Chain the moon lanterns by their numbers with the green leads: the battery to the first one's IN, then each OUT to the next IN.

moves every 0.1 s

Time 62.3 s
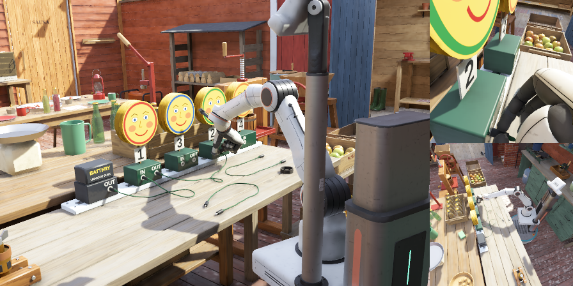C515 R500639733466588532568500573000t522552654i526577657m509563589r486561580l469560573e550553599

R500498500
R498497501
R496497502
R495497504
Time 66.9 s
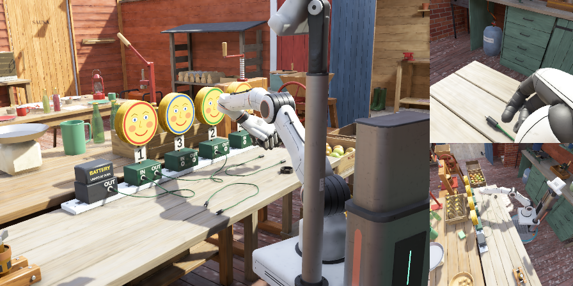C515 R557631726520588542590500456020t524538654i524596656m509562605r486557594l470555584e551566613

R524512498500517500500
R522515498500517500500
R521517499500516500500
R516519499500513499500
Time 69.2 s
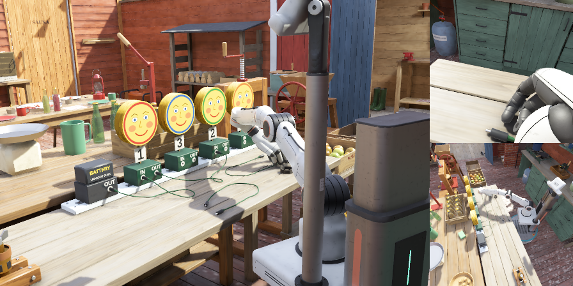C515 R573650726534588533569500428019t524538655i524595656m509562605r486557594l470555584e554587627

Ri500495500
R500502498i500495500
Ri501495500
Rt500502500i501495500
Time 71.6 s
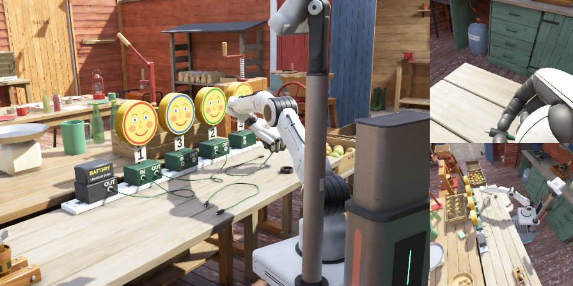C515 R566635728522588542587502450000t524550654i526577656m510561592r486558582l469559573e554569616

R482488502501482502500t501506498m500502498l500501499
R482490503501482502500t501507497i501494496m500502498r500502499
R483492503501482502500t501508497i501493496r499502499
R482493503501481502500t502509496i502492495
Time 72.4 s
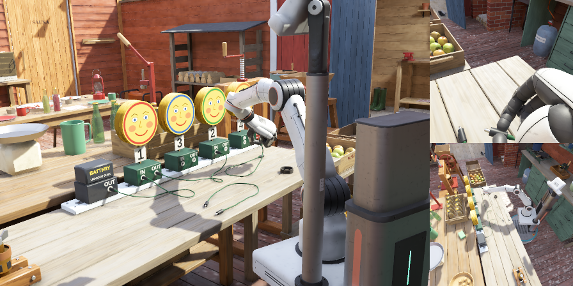C515 R549630730495588547600506499000t525551654i527577656m510564589r485561580l469560572e557553601

R483500503500482502500
R483501504500481503500
R483502504500482503500
R483503504500482502500
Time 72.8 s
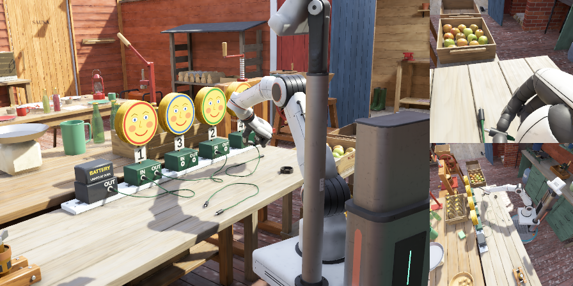C515 R539630732478588542595509529000t525551654i527577657m510564589r485561580l469560572e559550597

R482506504500482502500
R482506505500482502500
R481507506499482502500
R482508507499483502500
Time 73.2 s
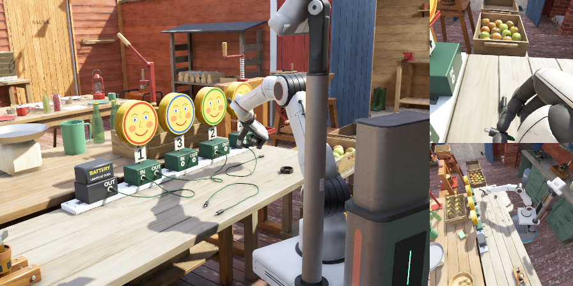C515 R530633733467588533584511554000t525551654i527577657m510564589r485561580l469560572e560549597

R482509509500484502500
R483508510500487502500
R485508511500489502500
R486508511500492501500
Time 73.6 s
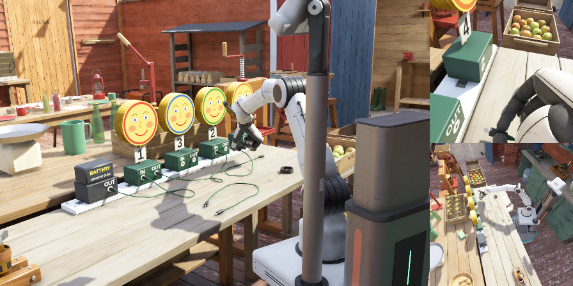C515 R521638737459588525571513569000t525551654i527577657m510564589r485561580l469560572e560552600

R489506510500495501500
R493503506
hold
Rt502508496i501492496
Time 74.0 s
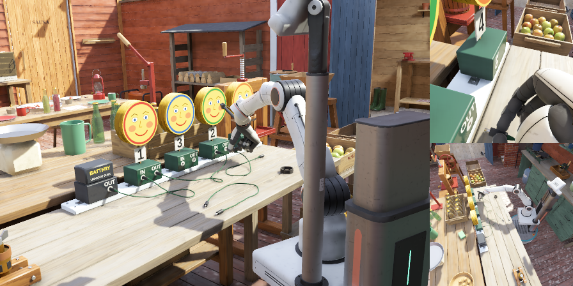C515 R518640740457588523567514572000t525551654i527577657m510564589r485561580l469560572e558554604

Rt502505498i500495498r500501499
Rt502504498i500496498
hold
hold
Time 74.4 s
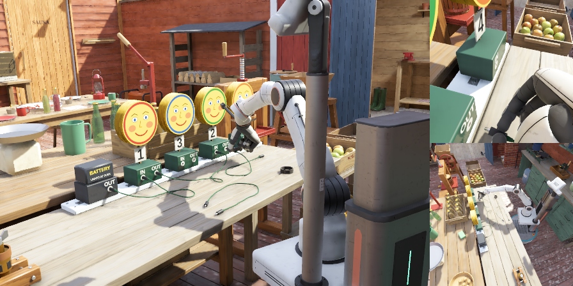C515 R518639740457587523568514572000t526551654i526577657m510564589r486561579l469560572e559554603

R496497504498496497500
R492495509495493495500
R491496509496494496500t500505498
R493498506
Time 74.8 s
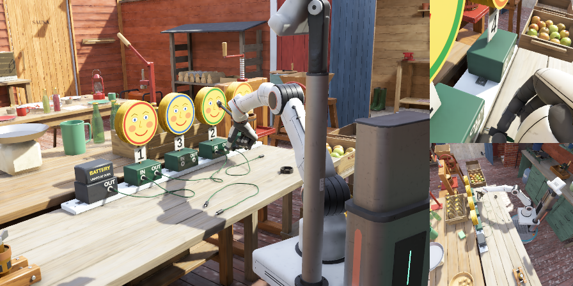C515 R515639742461591516563514576000t526551654i526577657m510564589r486561579l469560572e557559608

R495498504
R497499503
R498500502
R498499502
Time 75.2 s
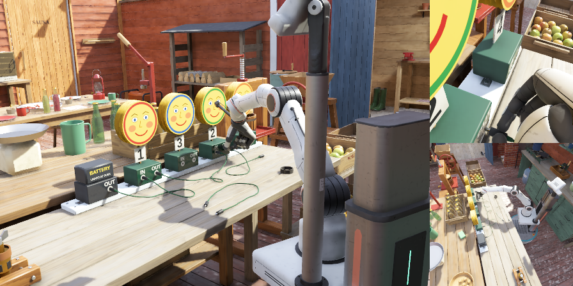C515 R514639744461591516563514576000t526551654i526577657m510564589r486561579l469560572e556560609

hold
hold
hold
Rt501508496i501493496m500499502r500499501l501499501
R499499499t502513494i502488493
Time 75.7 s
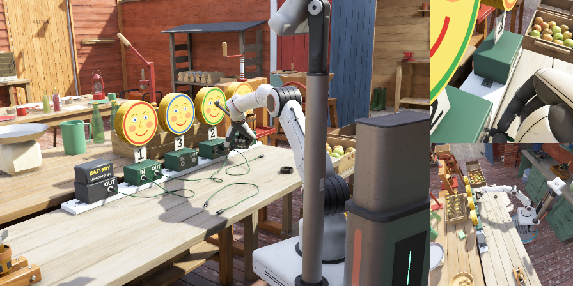C515 R513638744461590516563514576000t525551654i526577657m510563590r486561580l469559573e556561609

R498499500500502500500t502514494i503487493m500500501
R497499501500504500500t502515493i503486492r500501499
R495499502500504500500t503518491i504483490m500501499l500501499
R494499502500504500500t504521489i503480487
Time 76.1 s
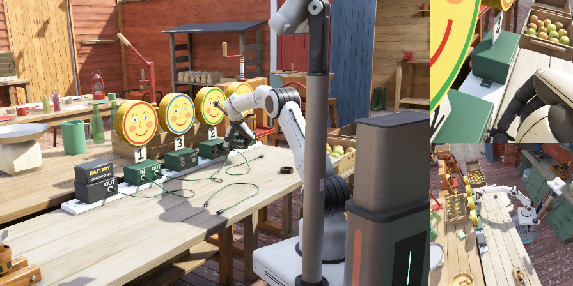C515 R512639745461590518567514573000t524551655i526577657m510564590r486561580l469559572e554562610

R494499503t505524487i505478485
R494498504t505526485i505475483
R494498504t506529483i506473481
R494498503
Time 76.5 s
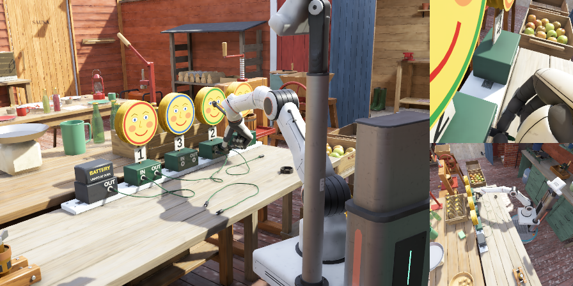C515 R511639746462591518568514572000t524552654i527577657m510564590r486561580l469560572e553563611

R493498504
R492498505t505528483
hold
hold
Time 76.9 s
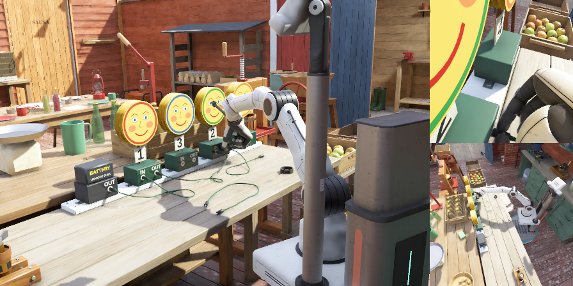C515 R511639746462590518568514572000t521552654i526578657m510564590r486561580l469560572e553564612

hold
R497498502
R500499500
R501499499
R501499498
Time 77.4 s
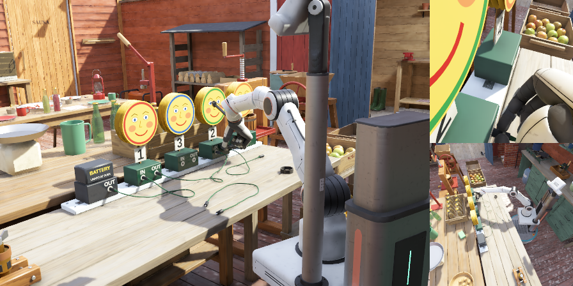C515 R511639746461590519568514572000t522552654i526578657m510564590r486561580l469560572e553563611

R501499499
R501499499
Rt506526485i506474481m500500499
Rt505524487i505476484r500501499
Rt505520490i504480487m500501497r499501498l500501498
Rt504515492i503484490r499501497
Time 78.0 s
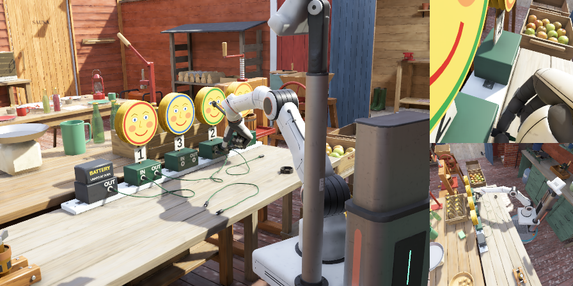C515 R511639746462590518568514572000t523552654i527577657m510565587r485562578l468560571e553563611

Rt502508496i501491495m500500499r500500499l500500499
R499499500t499500500i499499500m500499502r501500502l501499502
Rt499499500i497501500l501499502
Rt500498500i499502500r500500501
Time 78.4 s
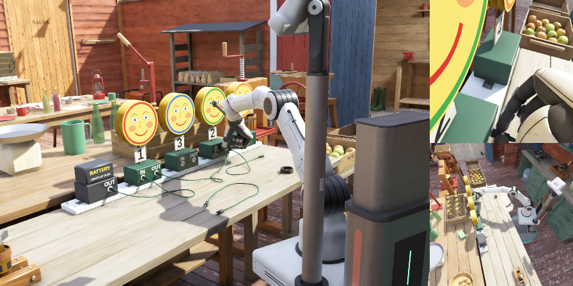C515 R511638746462590518568514572000t522550655i527578658m510564589r486562580l469560572e553563611

Rt500498500i499503500
Rt500497500i499503500
R503497497t501493500i498511499m500499506r500497504l501497503
R508493493t501488500i498514499m500497510r500498504l500498504
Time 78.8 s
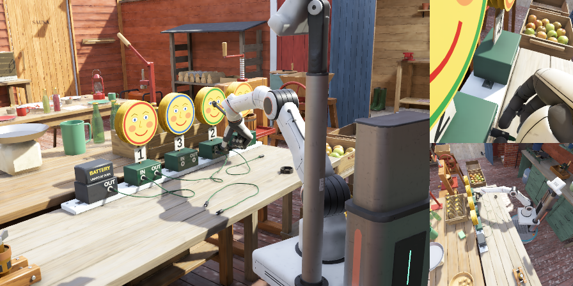C515 R512638745462590518568514572008t522545654i525587657m510563592r486559582l469558574e553563611

R514489490501503500500t501489501i498513499m499497511r500497509l501497508
R518487488501506500500t501495500i499506500m499500509r499499506l501500505
R520488490501510499500m499501506l501500503
R522490494502513498500m500501504r500500503l500500502
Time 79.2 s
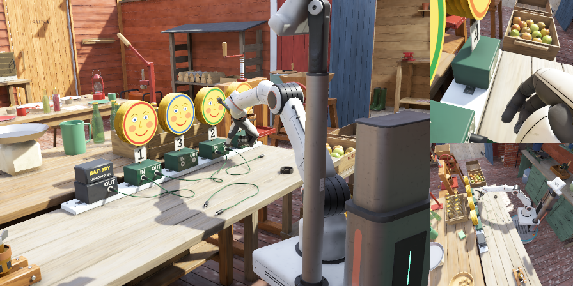C515 R520633742464590525575512564020t523537654i524596657m509562604r486558589l469557580e556557606

R522493498502516498500r500500503l500500502
R522497500502518498500r500500503l500500502
R521498503502518498500r500500503l501500502
R521499504502518497500r500499502
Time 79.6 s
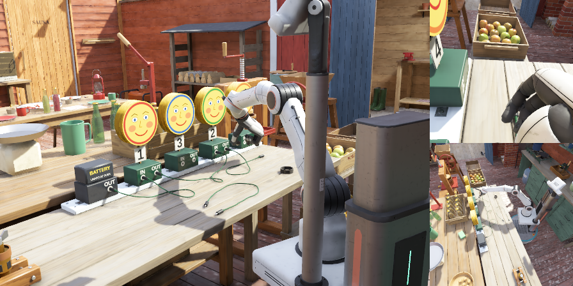C515 R530632744473590535589509544020t524537654i524596657m509562605r486558593l469556583e555558606

R521500505502519497500l501499501
R521501505502519497500l501499501
R521503504502519497500
R521505504502519497500
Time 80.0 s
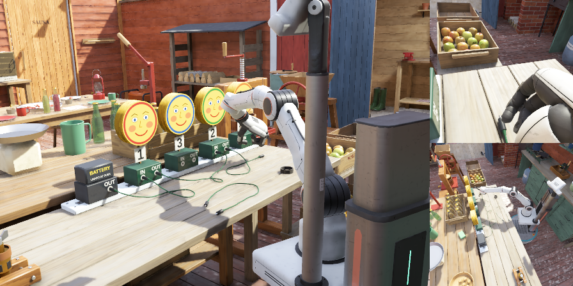C515 R539633746487589544598505517020t524537654i524596657m509562605r486557594l470555584e553564611

R520508505501518497500
R519511505501517497500
R516515503501516497500
R512519502501513497500
